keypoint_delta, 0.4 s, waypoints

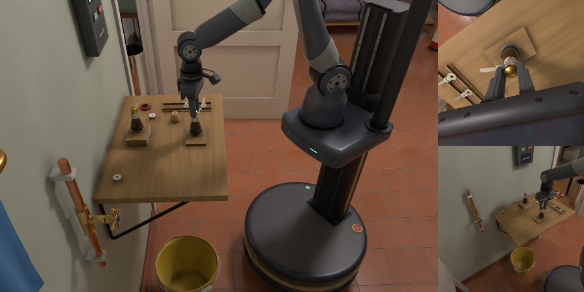R -86 672 976, 2 100 -2, -21 -1 -98, 22. Base. Camera 783, 0 65 76, 100 1 0

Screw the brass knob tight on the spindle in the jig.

R500500500520499475479501527 B500500500
